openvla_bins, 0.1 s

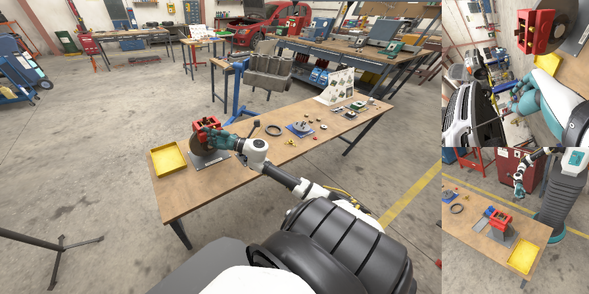R -64 -71 594, -89 -33 -32, -32 -4 95, 12, tips 15 27 125, 16 65 125, 6 44 75, -10 40 66, -22 39 60. Base. Head -35 44. Camera 748, 0 -71 -71

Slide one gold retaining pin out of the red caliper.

128 127 128 127 128 130 33 128 128 128 128 128 128 128 128 128 128 128 128 128 128 128 128 128 128 128 128
